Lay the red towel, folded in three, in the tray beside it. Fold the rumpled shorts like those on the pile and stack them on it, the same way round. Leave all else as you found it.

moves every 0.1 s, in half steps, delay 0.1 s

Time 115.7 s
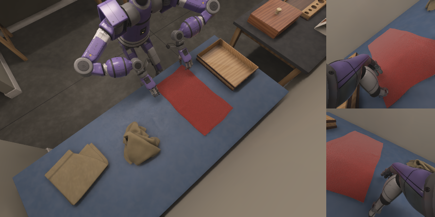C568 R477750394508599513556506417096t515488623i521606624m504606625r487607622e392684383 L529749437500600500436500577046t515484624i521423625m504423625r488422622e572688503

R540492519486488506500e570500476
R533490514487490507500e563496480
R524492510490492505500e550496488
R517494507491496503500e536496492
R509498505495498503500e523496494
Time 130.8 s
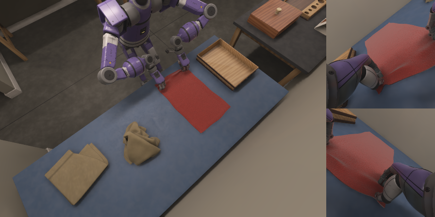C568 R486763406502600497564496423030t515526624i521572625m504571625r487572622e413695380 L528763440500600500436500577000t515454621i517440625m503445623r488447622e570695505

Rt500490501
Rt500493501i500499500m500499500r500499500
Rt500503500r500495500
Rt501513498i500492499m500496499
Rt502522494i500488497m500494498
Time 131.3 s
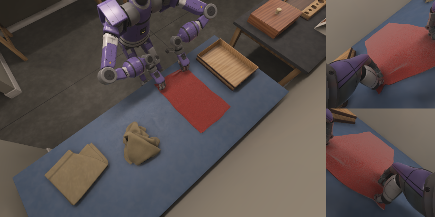C568 R486763406502600497564497423030t515526624i521570625m504571625r487568622e413695380 L528763440500600500436500577000t515454621i517440625m503445623r488447622e570695505

Rt503526492i499486496m500492498r500498500
Rt502516495i499491498r500497500
Rt500502500i500497500r500496500
Rt499497502i500499501m500499501r500496500
Rt499496502r500498500
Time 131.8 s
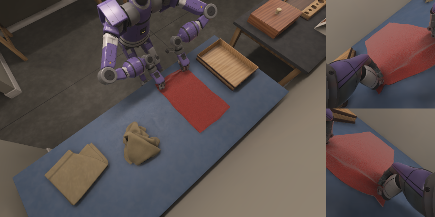C568 R486764406502600497564496423005t516543620i521561624m504564624r487563622e413695381 L528763440500600500436500577000t515454621i517440625m503445623r488447622e570695505

Rt499492503i500502501m500501501r500501500
Rt499489503i500503501r500502500
Rt499488503i501504501m500501501r500502500
Rt499494502m500502501r500498500
Rt500502500i500499500m500500501r500496500
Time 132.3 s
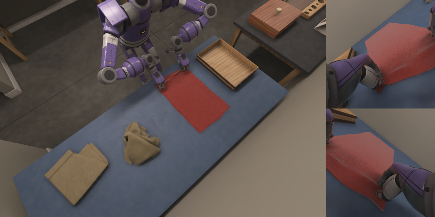C568 R486763406502600497564496423015t515534623i521563625m504565625r487565622e413695381 L528763440500600500436500577000t515454621i517440625m503445623r488447622e570695505

Rt501510497i500494498m500498499
Rt502516494i499491497m500496498
Rt503522491i499488496m500493498
Rt502519491i499489496
Rt503521489i500486495m501494498r500499500
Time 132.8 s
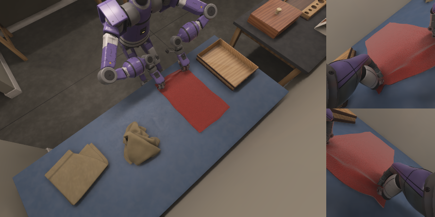C568 R486764406502600497564496423002t516543621i520559623m504561623r487561622e413695381 L528763440500600500436500577000t515454621i518440625m503445623r488447622e570695505

Rt503523488i500484494m501494498r500498500
Rt503524488i499483494m500494498
Rt503525486i499482493m500493497
Rt504526486i499481493r500498500
Ri499480492m501492497
hold
Rt504527485m500492497r500499500
Ri499479492r500499500
Rm500492497
Rr500499500
Rt504528484i499478491m501491497r500499500
hold
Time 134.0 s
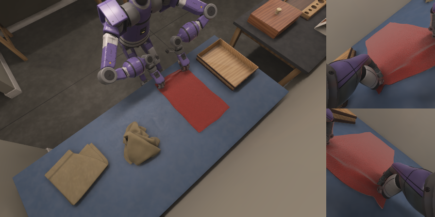C568 R486763406502600497564496423000t516545621i521559625m504558624r487556622e413695381 L528763440500600500436500577000t515454621i518440625m503445623r488447622e570695505

Rr500499500
Rt504529484m500491496r500498500
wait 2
R501500498m500490496 L503500499
R503496497502500501500i496478490 L505496497
R506488494t503529483 L506488495
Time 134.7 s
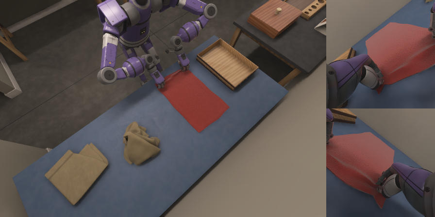C568 R486763406502600497564496423000t517545622i524558625m504558624r487554622e413695380 L528763440500600500436500577000t515454621i518440625m503445623r488447622e570695505

R507478490503500503500r500499500e504478493 L507478492
R510468486e505470489 L510470488
R514464483503500503500 L515466486502500501500
R517462480505500504500 L519464481503500503500
R520462475506500506500 L520462477505500504500
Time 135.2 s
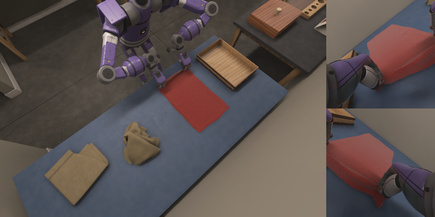C568 R489757403500600500564500423000t513546621i517559625m503557624r487553622e413690379 L530757437500600500436500577000t515454621i518440625m503445623r488447622e571692504

R521466473506500506500 L522466475507500504500e511464493
R521468471506500506500 L525468474506500506500
R522472469506500506500 L525472472506500506500
R524476470506500506500 L528476471506500506500
R527482468506500506500 L530482470506500506500
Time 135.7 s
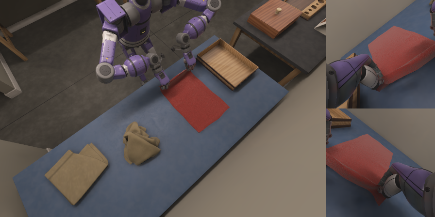C568 R494748396495600506564508423000t514545621i517559625m503557624r487553622e415682377 L536748431495600506436492577000t515454621i518440625m503445623r488447622e573683502

R528486465506500506500e518478495 L530486470507500504500
R528488463508500507500 L531488468508500507500
R528488465506500506500 L531490468508500507500
R523492467505500506500 L528492471507500504500e498484480
R519496472505500504500i502476490 L524496476505500504500
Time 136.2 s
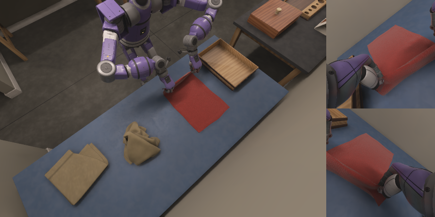C568 R502743387489598514563518424000t514545621i517559625m503557624r487553622e421677376 L544743421488598514437482576000t515454621i518440625m503445623r488447622e573678497

R512500481503500503500 L517500484
R507502490t506530483 L511502491502500501500
R504502495
Rm501491496r500499500
L500500500
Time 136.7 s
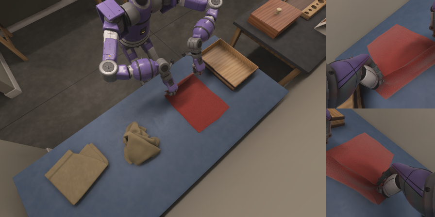C568 R505743383487598516563520425000t517545622i524559626m504556624r487553622e423677376 L547743418487598516438479576000t515454621i518440625m503445623r488447622e572678496

hold
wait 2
R501500496502500501500 L503502499
R504502493 L506502495502500501500
R510504488503500503500 L510502488503500503500
R514506483505500504500 L515504484503500503500
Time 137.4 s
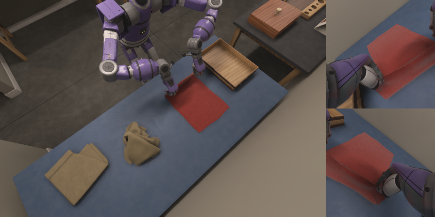C568 R505743382486598517562522425000t517545622i524559626m505556625r487552622e424677376 L548743417486598517438478575000t515454621i518440625m503445623r488447622e572678495

R517506478505500504500 L521508479505500504500
R520510475505500506500 L524512476506500506500
R523512472506500506500 L525514474506500506500
R523514472506500506500 L525516474506500506500
R521516473506500506500t503531482 L525516474506500506500
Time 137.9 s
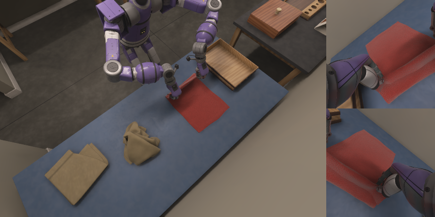C568 R510746376481596522561529426000t517545622i524559626m505556625r487552622e431678376 L553746411481596522439471574000t515454621i518440625m503445623r488447622e570679489

R520518475506500506500 L524518476506500506500
R520518475506500506500e532502506 L524520478507500504500
R520520475506502506500i496476489 L522520477509500505500
R518522476506502506500 L522522477508500507500
R518524476506500506500 L521524479506498506500e484506470
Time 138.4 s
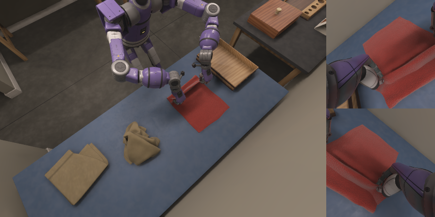C568 R515750370476593528559537428000t517546622i523559626m505556625r487552622e438680377 L558750405477593529441463572000t515454621i518440625m503445623r488447622e567682483

R517526478506500506500 L520528481507498504500t505471483
R515526479506500506500 L520528481507500504500
R512524483505500506500 L517526484507500504500
R509520486505500504500 L514520490505500504500
R505514489 L508514494
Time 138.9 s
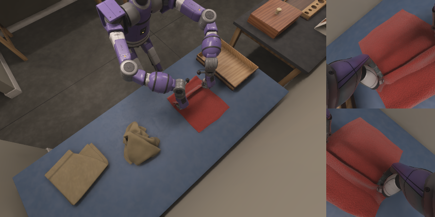C568 R520757365471589535557545431000t516546622i521559626m504556624r487552622e448684381 L563757400471589535443455569000t515454621i518440625m503445623r488447622e562685474

R502508492 L505510497502500501500
R499504496499500502500 L504504499
hold
hold
hold
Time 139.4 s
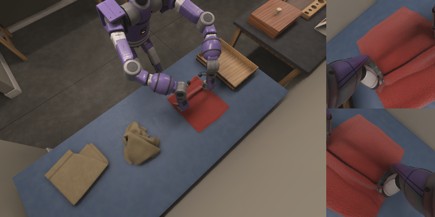C568 R521759364470588537556547432000t516546622i521559626m504556624r487552622e451685382 L564759398470588536444453568000t515454621i518440625m503445623r488447622e560686471

R499500497497500497500t503527484i498477490 L502500501499500497500t504477489i502520493m502506498
R499498497495500496500t501513494i499486495m500496498r500503500 L502500501495500494500t503481491i502517494m502505499
R499498497492500493500t499496500i498496498m500501500r500507500 L503498503492500493500t502487494i502514495m501503499r500499500
R498496499490500493500t498490502i497499500m500503501 L501498503490500493500t500500499i501506498m500499500r500496500
R498496499490500493500t498485502i498504499m500507501r500508500 L502498501490500491500t498513502i500498499m500494501r500491500
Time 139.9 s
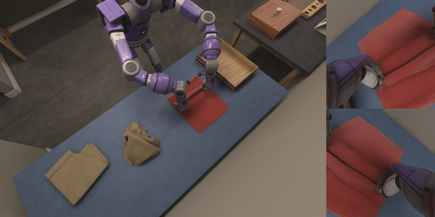C568 R521759364473590533558543430000t516544622i523559626m504556624r487555622e448685381 L564758398473590533442457570000t517455622i520440626m504444624r488446622e561686473

R501498498488500490500i499502500m500504501r500503500 L500498500490500491500t498511502i500500499m500496501r500495500
R502498501488500490500t499490501i500507500m500507500r500507500 L498496499490500491500t498516502i500494500m500492501r500492500
R499498502490500491500t500498500i500502500m500502500r500503500 L500496500488500490500t499506501i500497500m500497500r500497500
R499496502490500491500t500495500i500507500m500506500r500507500e479492494 L500498500488500492500t500507500i500493500m500493500r500493500
R499498502490500491500t501500500i500502500m500501500r500502500 L499500502490500493500t500501500i500498500m500498500r500498500
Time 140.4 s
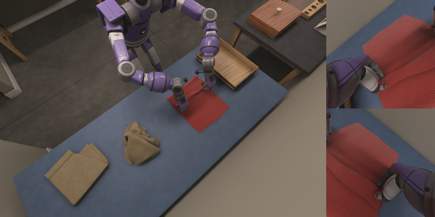C568 R521758363480595523560531426021t515528625i521564625m504565625r487565622e443684379 L565758398481595523439470573019t515471624i521437625m504436625r488436622e564685478

R500498500488500490500t500494500i500507500m500506500r500507500 L497500501490500491500t500506500i500493500m500493500r500493500
R499500502488500490500t500499500i500501500m500502500r500502500 L497498501490500491500t500502500i500498500m500498500r500498500e509494513
R497498501490500491500t500493500i500506500m500507500r500506500 L497498501488500490500t500507500i500493500m500493500r500493500
R497498501490500491500t500498500i500501500m500502500r500501500 L500498500488500490500t501502500i500498500m500498500r500498500
R497498501490500491500t500493500i500506500m500506500r500506500 L500500500490500491500t501507500i500493500m500493500r500493500
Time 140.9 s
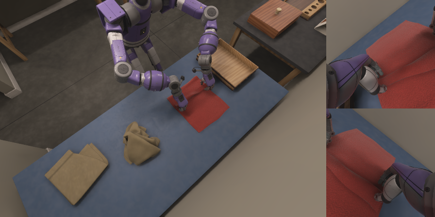C568 R521758363489598513563517424032t515524625i521570625m504570626r487571622e438684378 L565758398489598513437483576031t514476624i521430625m504430625r488430622e567685482

R499500504490500491500t500499500i500502500m500501500r500501500 L497500501490500493500t500502500i500498500m500498500r500498500
R499500502488500490500t500494500i500507500m500506500r500506500 L499500502488500492500t500507500i500493500m500494500r500493500
R497500501488500490500t500499500i500501500m500501500r500501500e488500498 L499500502488500490500t500502500i500498500m500499500r500498500
R497500501490500493500t500493500i500506500m500506500r500506500 L497500501490500491500t500507500i500494500m500494500r500493500
R499500502490500491500t500498500i500501500m500501500r500502500 L497498501490500491500t500502500i500499500m500498500r500498500
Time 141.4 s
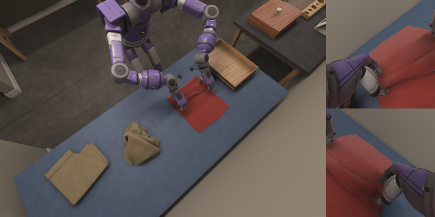C568 R521757363499600502564502423045t515517625i521577626m504577626r487577622e433685377 L565757398498600502436498577046t515483624i521422625m504423625r488422622e568686487

R499502504490500491500t500493500i500506500m500506500r500507500 L499500502490500491500t500507500i500494500m500493500r500494500
R497500501490500491500t501499500i500501500m500501500r500502500 L499500502490500491500t500502500i500498500m500498500r500499500
R499500502492500493500t501494500i500506500m500507500r500506500 L499500502492500493500t500507500i500493500m500494500r500494500
R499500502493500496500t500494500i500506500m500506500r500505500 L500500500493500496500
R500500500497500497500 Lm500496500
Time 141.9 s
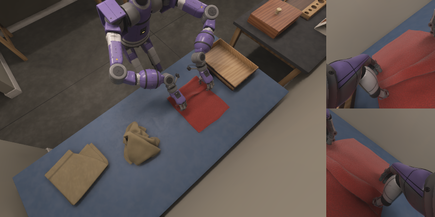C568 R521757363505600494563492423055t515512625i521582626m504582626r487583622e431687378 L565757398506600494436508577058t515490624i521417625m504417625r488416622e568688489

hold
hold
hold
R499500504498500499500 L496500499499500497500
R497500510497500497500 L492500498497500497500
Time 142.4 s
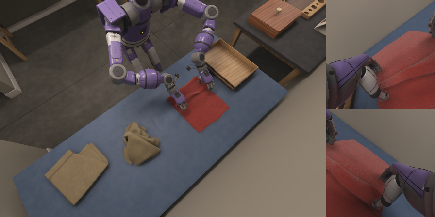C568 R521757363507599492563489423066t515506625i521587626m504587626r487587622e430687378 L565757398506599492436510576066t515494624i521413625m504413625r488413622e568689490

R495500517495500496500 L490502497495500496500
R496500520493500496500 L491500495494500494500e499502497
R499500518494500494500 L489500495494500494500
R500502513494500494500 L489500495494500494500
R501504511495500496500 L491504495495500496500
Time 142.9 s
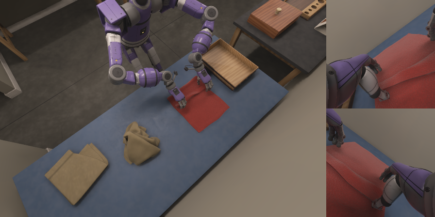C568 R520757368511598486563482424066t515506625i521587626m504587626r487587622e429690378 L562757397511598487437517576066t515494624i521413625m504413625r488413622e568690489

R503508509497500497500 L495508494497500497500
R505512506 L497512495
R504514501 L499514496498500499500
R505510497 L502510494
R506504494 L504504493
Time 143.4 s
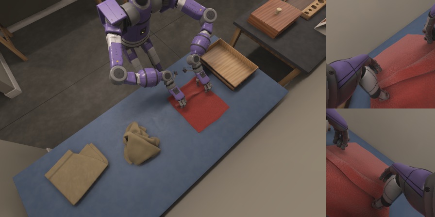C568 R521760369513598484562479424066t515506625i521587626m504587626r487587622e430693379 L562760395513598484438521575066t515494624i521413625m504413625r488413622e567693488

R513500485e511492499 L507500490
R517500478t501501500e517492499 L512500487
R520500477e516496501 L513500485
R520500477e516498503 L515500484
R520500477e516498503 L514500483
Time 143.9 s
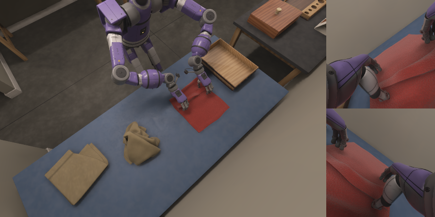C568 R526760363513598484562480424066t515506625i521587626m504587626r487587622e433691379 L564760391513598484437521575067t515494624i521413625m504413625r488413622e566692486

R520500477 L514500483
R520500477 L514500483t501499500
R519500479 L515500484
R517500478 L513500485
R519500479t500502500 L513500485t500499500
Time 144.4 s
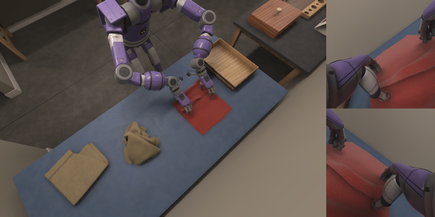C568 R531760357513598485562480424066t515506625i521587626m504587626r487587622e438691380 L568760387513598484437521575066t515494624i521413625m504413625r488413622e564692483

R519500481t500502499 L514500483
R517500480 L514500483
R517500480 L515500486
R516500482 L513500485e496492486
R516500482e518494503 L514500483
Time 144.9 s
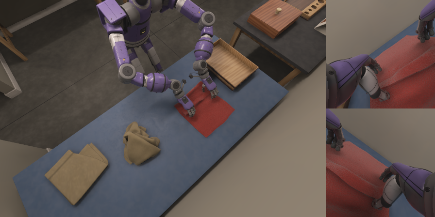C568 R535760352513598484562480424065t515507624i521587626m504587626r487587622e442691381 L571760383513598484437521575066t515494624i521413625m504413625r488413622e563692480

R516500482t499500501 L514500483
R514500481 L514500483
R514500483 L515500486t499499500
R514500483 L513500485
R514500483 L514500483
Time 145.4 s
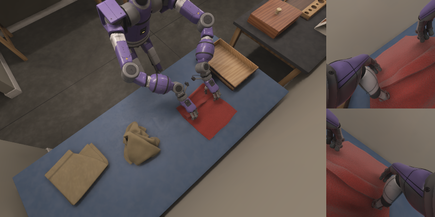C568 R539760347513598484562480424066t514506625i521587626m504587626r487587622e447691382 L575760378513598484437521575066t515494624i521413625m504413625r488413622e561691475

R515500484 L514500483
R514500483 L513500485
R513496485t501500500 L513496485
R510492486 L515492484
R510486486 L515486486
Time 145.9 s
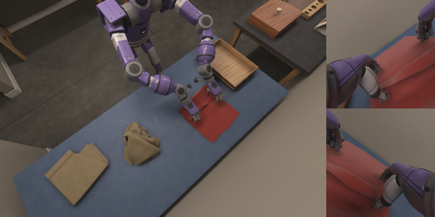C568 R542759343513598484562480424066t515506625i521587626m504587626r487587622e451691384 L579759374513598484437521575066t515494624i521413625m504413625r488413622e559692472

R511484485 L515482486
R510480486 L516480488
R506480487 L514482488t501500500
R505484491 L509484490
R502492494 L504490493
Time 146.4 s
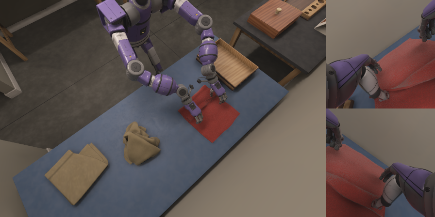C568 R545754339513598484562479424066t515506625i521587626m504587626r487587622e454689384 L582755371513598484437521575066t515493624i521413625m504413625r488413622e557689469

R501496496 L503496497
R501498498
hold
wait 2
R499500502 L499502502
R497500503e497492497 L499502504 B502500500
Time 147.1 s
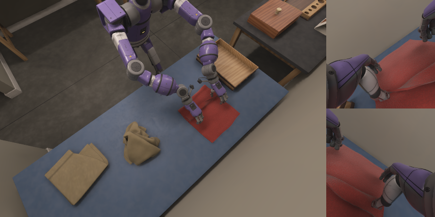C568 R545754339513598484562479424066t515506625i521587626m504587626r487587622e454688384 L583754370513598484437521575066t515493624i521413625m504413625r488413622e557689468

R494500505 L496500507 B504500500
R494500506 L494500506 B505500500
R493502508 L493500508 B506500500
R490500512 L490500512e508492509 B507500500
R490500514 L490500514 B508500500
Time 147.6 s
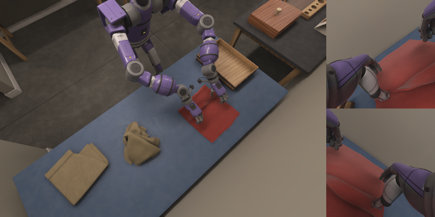C568 R545754339513598484562479424066t515506625i521587626m504587626r487587622e453687381 L583754370513598484437521575066t515493624i521413625m504413625r488413622e560688469

R488502513 L488500513 B509500500
R487502515 L485504516 B510500500
R486500517 L486502517 B511500500
R483500520 L484500518 B512500500
R483500522 L481500521 B514500500
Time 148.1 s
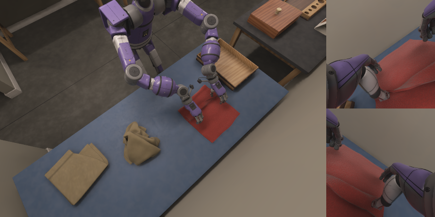C568 R545754339513598484562479424066t515506625i521587626m504587626r487587622e452687375 L583754370513598484438521575066t515493624i521413625m504413625r488413622e567688469

R481502521 L481500521 B514500500
R481502521 L481500521 B515500500
R478500523 L480500523 B515500500
R480500525e480496492 L480500523e512494516 B516500500
R478502525e480494492 L478502525 B516500500
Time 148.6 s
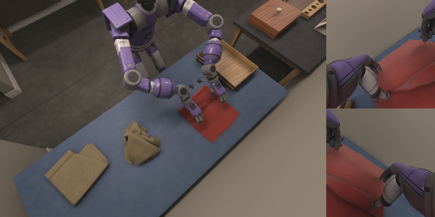C568 R545754339513598484562479424066t515506625i521587626m504587626r487587622e451688368 L583754371513598484437521575066t515493624i521413625m504413625r488413622e573689468

R480500525 L478500525 B516500500
R478498525 L477500526 B517500499
R477500526 L477500526 B517500499
R478502525 L480502525 B517500500
R479502527 L478500525 B517500500
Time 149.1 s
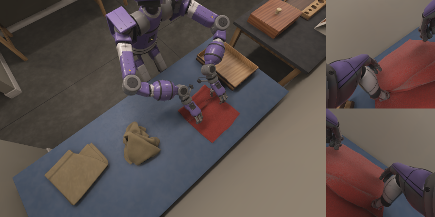C568 R544754339513598484562479424066t515506625i521587626m504587626r487587622e451687360 L582754370513598484438521575066t515493624i521413625m504413625r488413622e582688466

R477500526 L479500527 B517500500
R480500523 L480500525 B516500500
R478500523 L480502525 B515500500
R480500525e486496498 L478500523e503496509 B515500500
R480500523e488496498 L479500521 B515500500
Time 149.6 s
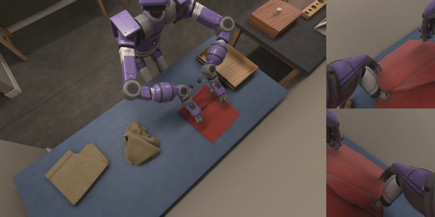C568 R544754339513598484562479424066t515506625i521587626m504587626r487587622e451688353 L582754371513598484438521575066t515493624i521413625m504413625r488413622e589690464

R481500519e488498498 L483500522 B514500500
R483504520 L483504522 B513500500
R485500521 L484500518 B512500500
R484498518 L485498516 B512500500
R485500514 L487500515 B511500500
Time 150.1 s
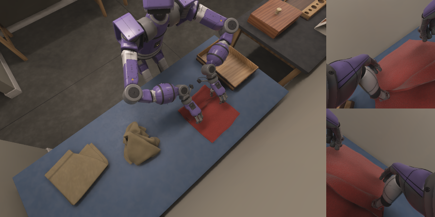C568 R544754339513598484562479424066t515506625i521587626m504587626r487587622e453688346 L582754370513598484438521575066t515493624i521413625m504413625r488413622e596690461

R488502513 L490500514 B509500500
R490500514 L490500514 B508500500
R492498512 L488500511 B507500500
R493500508 L491500510 B506500500
R494502506 L494500506 B504500500
